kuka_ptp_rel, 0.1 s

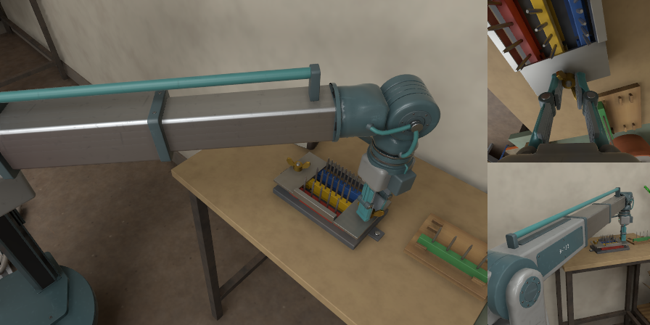R joints -45 94 221 218 0 -94 63, 679 637 58, 0 0 -100, 30 95 0, 17. Torso joints 530. Base. Camera 830 180 609, -52 48 -71, 70 71 -2

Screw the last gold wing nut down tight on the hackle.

GRIP(0.0)
